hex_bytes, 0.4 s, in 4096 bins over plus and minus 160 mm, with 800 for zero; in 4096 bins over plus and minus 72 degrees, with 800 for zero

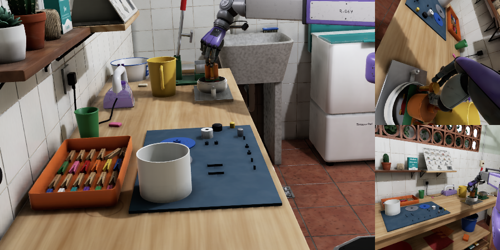R 76 368 1859, -21 96 19, -48 7 -87, 22, tips 15 28 122, 24 65 123, 6 65 122, -8 30 73, -16 31 63. Base. Camera 513, -2 32 95, 100 6 0

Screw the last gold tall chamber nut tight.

7F98037F4800800800D2E80183D80180182F80280D7CC8007F48158477E7818867800800800
